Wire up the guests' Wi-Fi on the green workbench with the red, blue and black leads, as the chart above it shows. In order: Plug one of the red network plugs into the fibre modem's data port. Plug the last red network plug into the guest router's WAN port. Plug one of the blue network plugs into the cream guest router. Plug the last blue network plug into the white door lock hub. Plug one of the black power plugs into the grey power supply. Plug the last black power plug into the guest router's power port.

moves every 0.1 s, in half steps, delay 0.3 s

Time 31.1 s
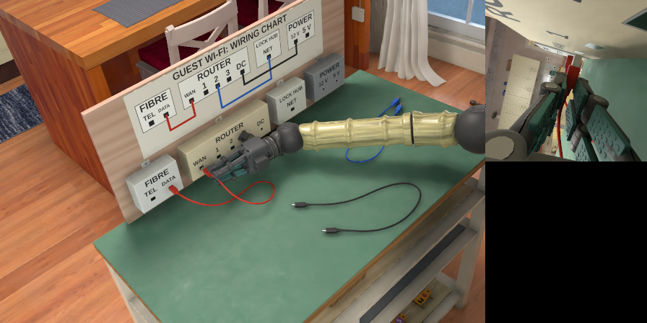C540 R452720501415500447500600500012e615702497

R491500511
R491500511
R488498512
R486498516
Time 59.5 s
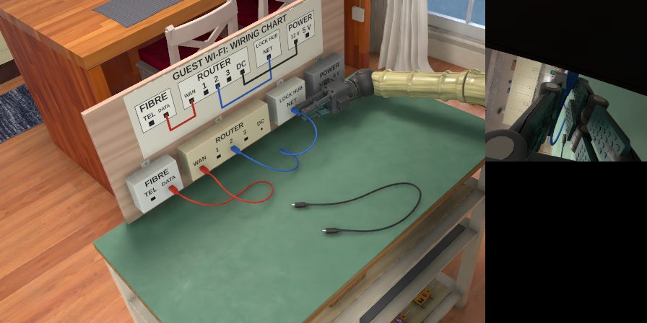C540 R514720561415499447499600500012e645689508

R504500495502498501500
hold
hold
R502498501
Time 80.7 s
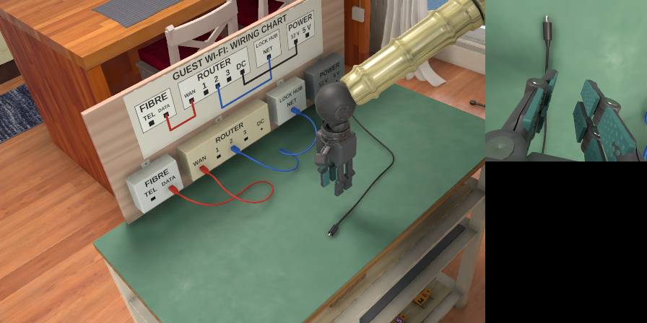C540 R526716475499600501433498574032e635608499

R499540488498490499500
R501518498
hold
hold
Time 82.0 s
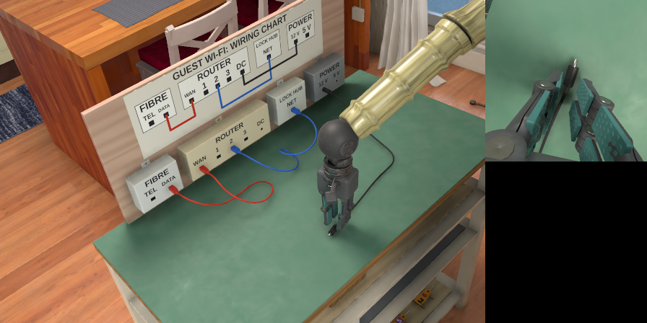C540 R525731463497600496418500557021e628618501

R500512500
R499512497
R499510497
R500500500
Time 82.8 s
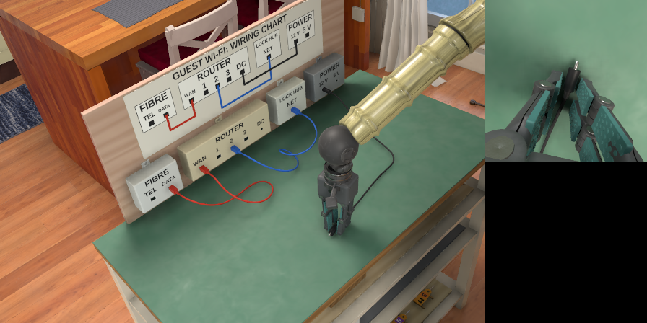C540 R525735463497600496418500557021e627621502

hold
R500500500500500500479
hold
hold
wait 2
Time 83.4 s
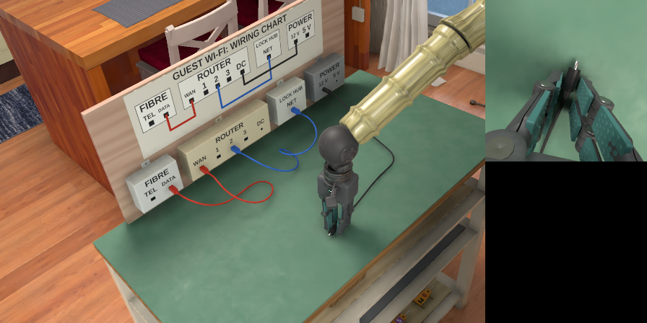C540 R525735463497600496418500557017e627621502

hold
R501482498500502500500
R500462500500506500500
R495436511500516500500e518466493
R491418525500528500500e524458491
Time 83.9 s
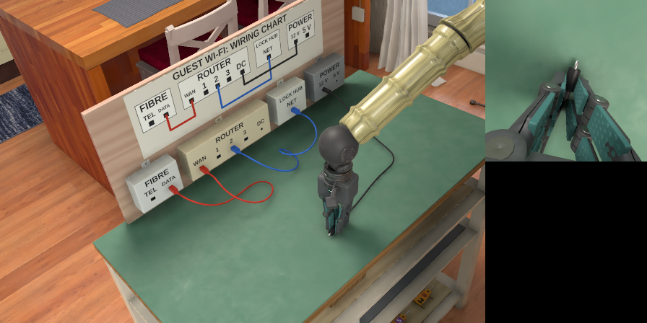C540 R525735463497600496418500557012e627621502

R482424545499542497500e516462489
R475440561501554498500e506466487
R471458570501558498500e497474488
R472466573501558498500e494478489
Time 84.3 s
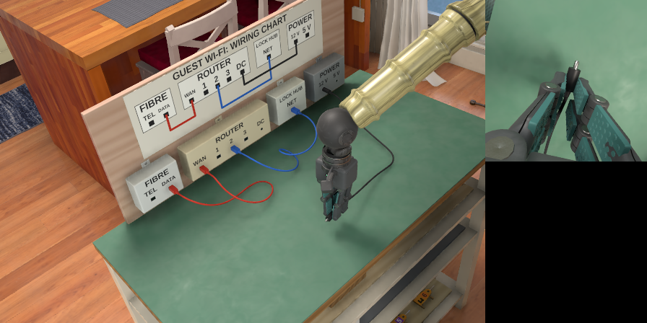C540 R525722466496600496426500567012e631613500

R472472573501560498500e487484490
R471476575503560499500e483486488
R471482575503558499500e481490489
R469486574502558501500e478496490
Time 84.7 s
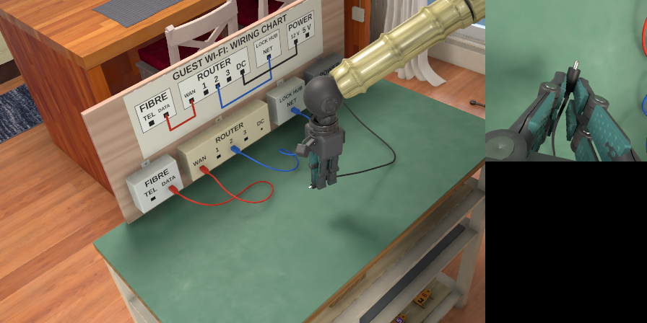C540 R519711481497600497460501592012e631607498

R468492576502558501500e474498490
R469498578502558501500e469502491
R468502576504558502500e467508492
R469506578504558502500e464514493
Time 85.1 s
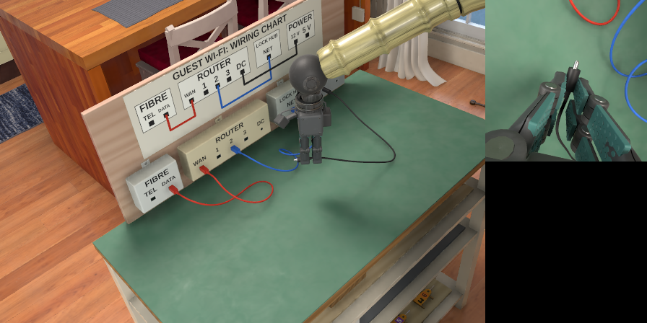C540 R512707497497600499505501600012e626606495

R467510575501554503500e459520495
R466516572501548503500e456528496
R466524561502536501500e456534496
R469528550502524501500e460538497
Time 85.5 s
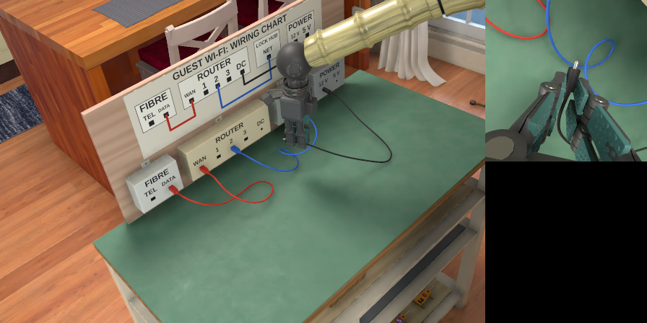C540 R506707515497600502548500588012e619608494

R472528538502514501500e464536497
R473526532502508501500e469534495
R477524522502504501500e473530497
R484520517502504501500e481524498
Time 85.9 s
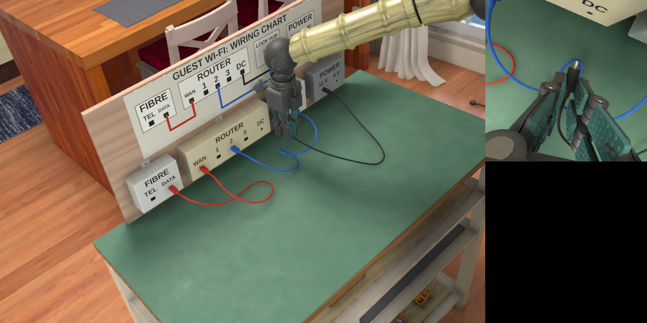C540 R498711529497600502571501570012e609616493

R491510509
hold
hold
R501500498
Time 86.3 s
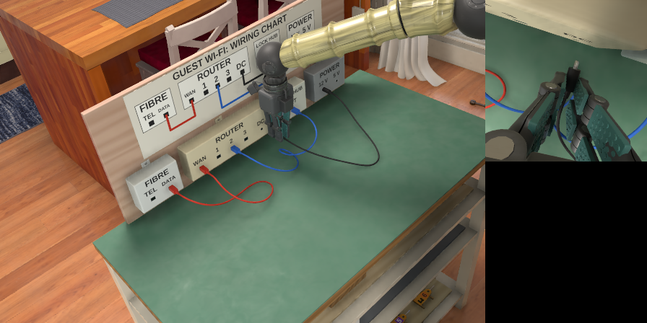C540 R493717534496600503575501566012e603623493

hold
hold
R498500499
R493500501
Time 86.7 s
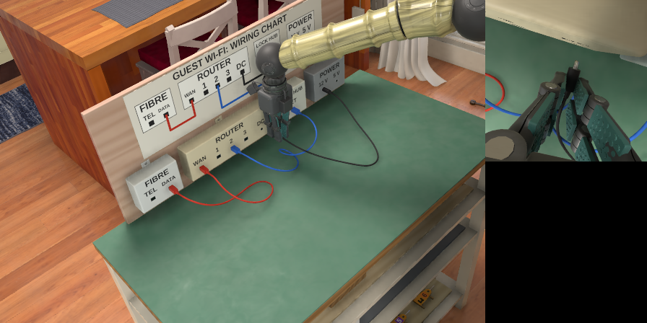C540 R493717535496600503575501566012e603623492

R488502501
R489502500501502498500
R489502500
R488502501
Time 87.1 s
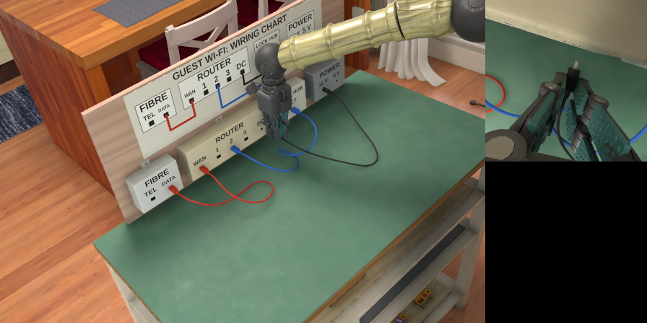C540 R492717535496600503575501566012e602623492

R489502504
R492502507
R492500507
R492498507
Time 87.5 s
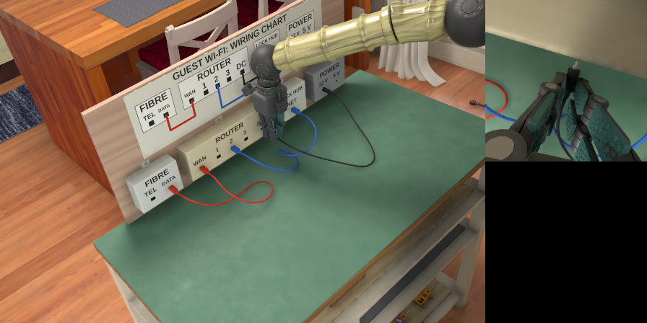C540 R490718536497600504575500566012e599625491

R492498507
R489500510
R487500514
R487502514
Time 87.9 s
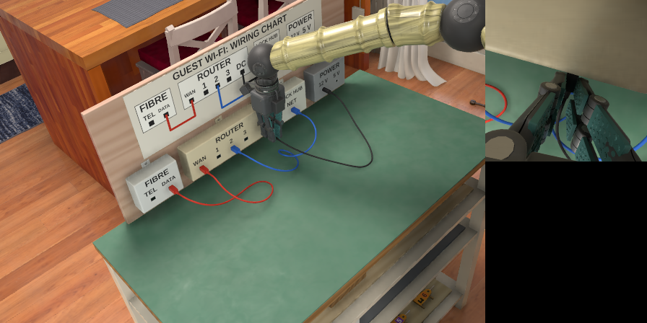C540 R489718537498600503576500566012e597627490

R486502518
R483502519
R501504498502500501500
R504502495
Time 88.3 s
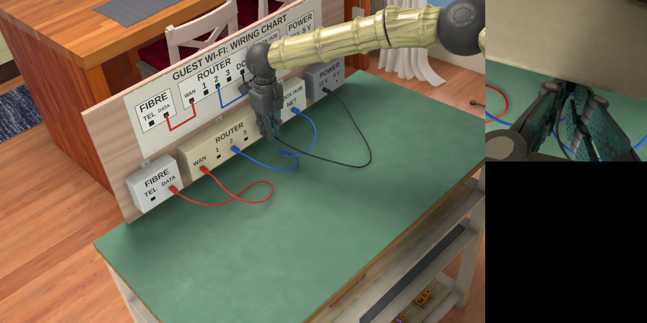C540 R488717537498600502576500565012e595629490

hold
hold
hold
hold
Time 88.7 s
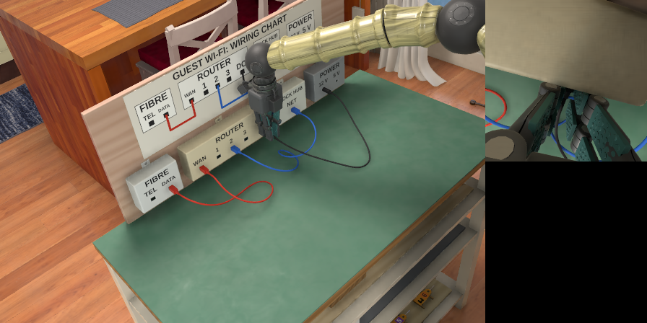C540 R487718538497600504576500565012e595628490

R502500496501498503500
hold
R502500495500500500500
hold
hold
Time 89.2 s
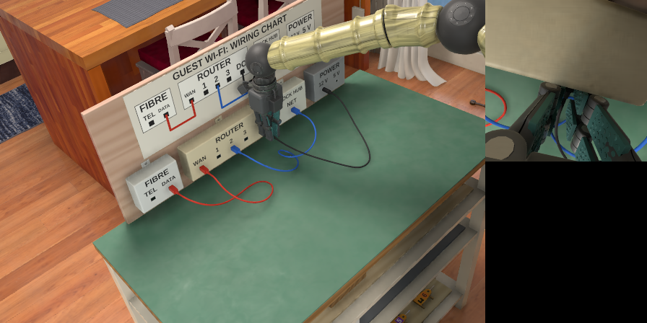C540 R487718538497600504575500566012e596628490

R501498498500500500500
hold
hold
hold
R500498500
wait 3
R501500498500500500519
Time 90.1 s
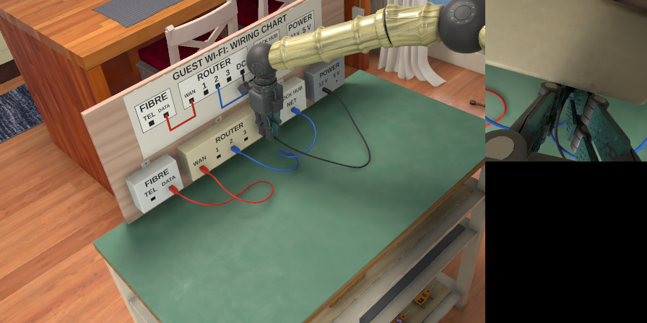C540 R487718538496600504575500566012e596627490

R502498496
R503498497
hold
R501500498498500499500
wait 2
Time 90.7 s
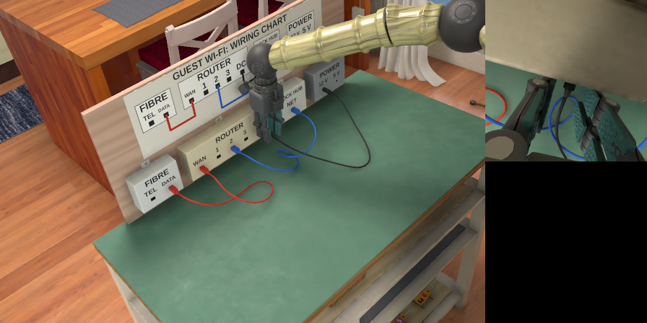C540 R487718538496600504575500566032e596627490

hold
R501488498
R504476495500500500538
R509456489
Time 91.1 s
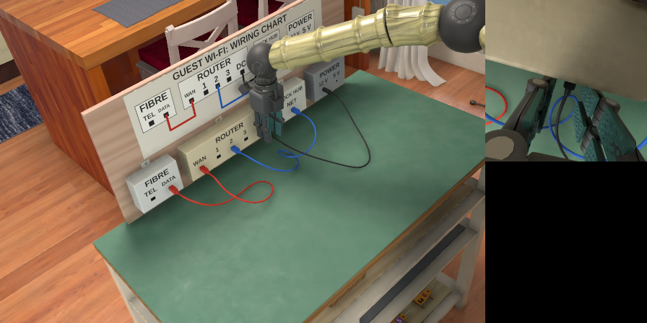C540 R488718538497600503575500566032e596627490

R519442478
R532436462e543436502
R544440450e558430502
R550446446e560428498
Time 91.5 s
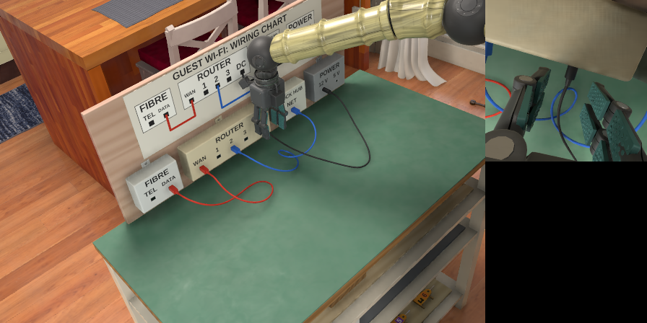C540 R490709535497600504575500566071e599620489

R548452447e554436496
R536464459e541456496
R520478474e525476498
R509490489
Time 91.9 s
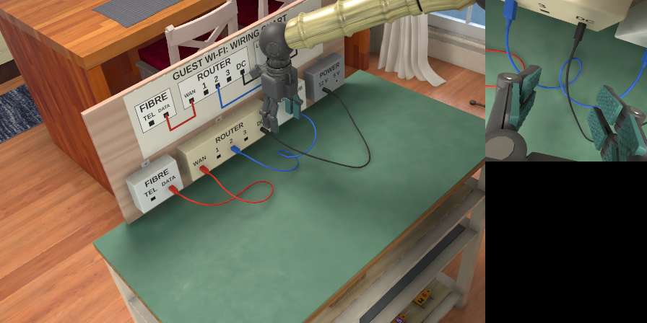C540 R499698525496600504575500566070e609607489

hold
hold
hold
hold
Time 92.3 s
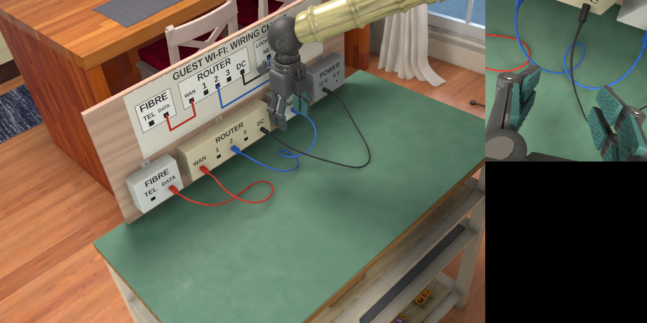C540 R503694520497600504575500566070e616600489

hold
hold
hold
hold
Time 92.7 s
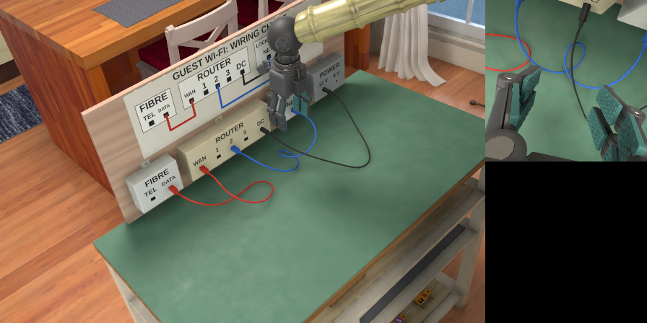C540 R503694520497600503575500566070e616600489

hold
hold
hold
hold
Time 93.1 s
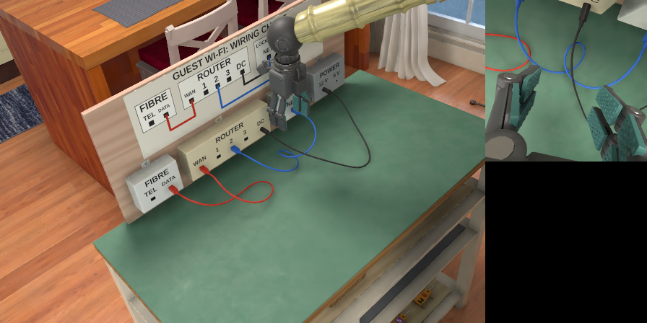C540 R503694520497600503575500566070e616600489

done
